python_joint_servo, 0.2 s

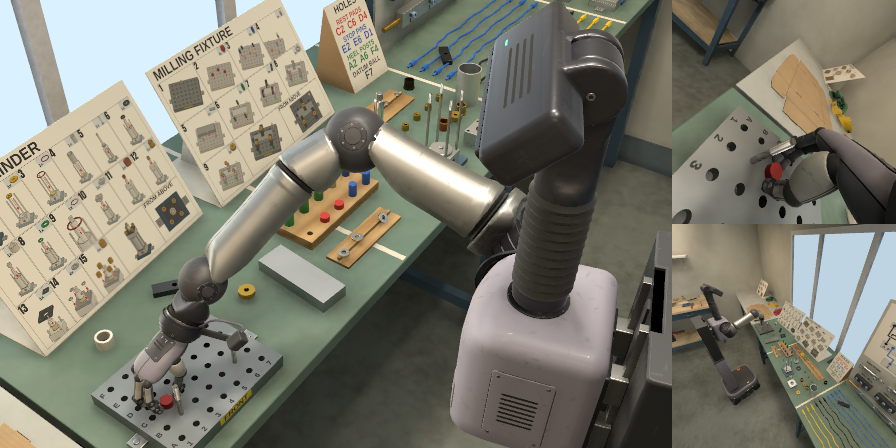R joints 114 11 40 86 -38 -16 -24, 540 69 878, 1 0 -100, 50 86 1, 20, tips 13 21 105, 20 54 106, 6 54 105, -9 37 47. Torso joints 754. Base. Camera 54 645 1819, 26 -72 -65, -94 -34 -1
arm.servo_j([1.994, 0.194, 0.703, 1.499, -0.658, -0.275, -0.415])
arm.gripper.move(0.020)
arm.move_thumb(0.013, 0.021, 0.105)
arm.move_index(0.020, 0.054, 0.106)
arm.move_middle(0.006, 0.054, 0.105)
arm.move_ring(-0.009, 0.037, 0.047)
torso.move(0.754)
base.move(0.000, 0.000, 0.000)

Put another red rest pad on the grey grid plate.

arm.gripper.move(0.030)
arm.move_thumb(0.013, 0.018, 0.105)
arm.move_index(0.020, 0.060, 0.106)
arm.move_middle(0.006, 0.061, 0.105)
arm.move_ring(-0.009, 0.035, 0.052)
